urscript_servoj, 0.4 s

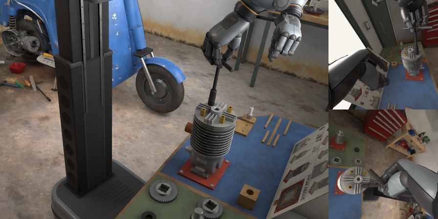R joints 101 25 -106 65 -59 97 -18, 496 9 370, -13 25 -96, -43 -89 -17, 0, tips 16 38 123, 24 51 124, 6 54 124, -13 57 120. L joints 51 84 -62 106 125 -39 -30, 552 239 344, -11 -28 -95, -68 72 -13, 8, tips 17 -30 123, 25 -63 125, 6 -44 75, -13 -40 66. Torso joints 856. Base. Camera 910 -750 755, -52 66 -55, 75 66 9
servoj([1.7604, 0.4414, -1.8524, 1.1408, -1.0314, 1.6929, -0.3188]) # right
rq_move(255) # right
set_thumb([0.016, 0.038, 0.123]) # right
set_index([0.024, 0.051, 0.124]) # right
set_middle([0.006, 0.054, 0.124]) # right
set_ring([-0.013, 0.057, 0.120]) # right
servoj([0.8955, 1.4746, -1.0904, 1.8468, 2.1770, -0.6750, -0.5253]) # left
rq_move(235) # left
set_thumb([0.017, -0.030, 0.123]) # left
set_index([0.025, -0.063, 0.125]) # left
set_middle([0.006, -0.044, 0.075]) # left
set_ring([-0.013, -0.040, 0.066]) # left
set_torso([0.856])
set_base([0.000, 0.000, 0.0000])

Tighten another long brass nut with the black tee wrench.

servoj([1.7201, 0.4839, -1.8350, 1.1400, -0.9312, 1.6668, -0.0630]) # right
set_thumb([0.017, 0.064, 0.110]) # right
set_index([0.023, 0.039, 0.118]) # right
set_middle([0.006, 0.041, 0.116]) # right
set_ring([-0.013, 0.054, 0.118]) # right
servoj([0.8953, 1.4754, -1.0905, 1.8482, 2.1768, -0.6744, -0.5250]) # left
rq_move(234) # left
set_thumb([0.017, -0.030, 0.124]) # left
set_index([0.025, -0.064, 0.125]) # left
set_base([0.000, 0.000, -0.0001])
